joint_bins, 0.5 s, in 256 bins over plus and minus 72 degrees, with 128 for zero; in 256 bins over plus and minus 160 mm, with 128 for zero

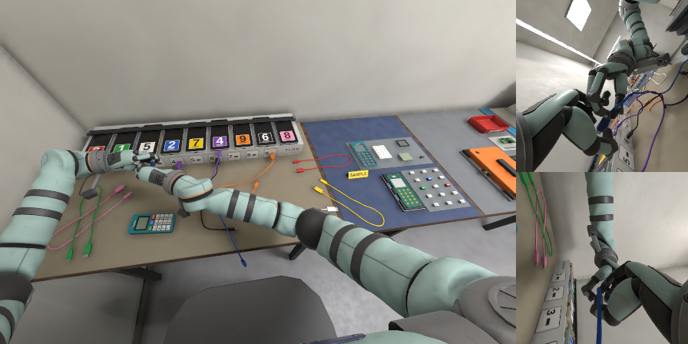R joints 51 -1 -55 78 -14 -26 22, 509 242 890, 77 37 -53, 1 81 58, 0, tips 14 29 91, 16 45 92, 6 36 61. L joints 33 43 -8 76 151 -92 -64, 524 228 888, 21 -68 -71, 2 73 -69, 16, tips 14 -19 90, 14 -59 91, 5 -36 62. Torso joints 217. Base. Head -9 46. Camera 153 -10 1330, 57 -10 -82, -15 -99 3

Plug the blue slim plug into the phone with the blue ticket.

156 135 110 130 178 90 120 0 128 128 128 128 128 128 128 128 128 140 146 110 152 90 137 155 52 128 128 128 128 128 128 128 128 128 127 128 128 128 128 128
